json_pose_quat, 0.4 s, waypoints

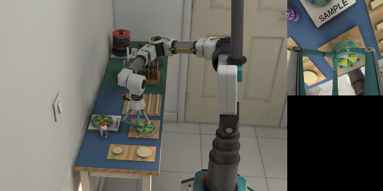R 466 52 776, 1 0 -100, -80 -60 -1, 0, tips 0 -5 168, 6 4 168, -6 4 168. Base. Camera 109 1667 2099, 16 -81 -56, -98 -20 0
{"arm": {"position": [0.466, 0.052, 0.776], "rotation": [0.001, -0.893, 0.450, -0.004], "gripper": 0.000, "thumb": [0.000, -0.005, 0.168], "index": [0.006, 0.004, 0.168], "middle": [-0.006, 0.004, 0.168]}, "base": [0.000, 0.000, 0.000]}

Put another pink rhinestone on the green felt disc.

{"arm": {"position": [0.421, -0.067, 0.771], "rotation": [-0.005, -0.893, 0.450, -0.006], "gripper": 0.014, "thumb": [0.000, -0.014, 0.168], "index": [0.011, 0.006, 0.167], "middle": [-0.011, 0.006, 0.168]}}
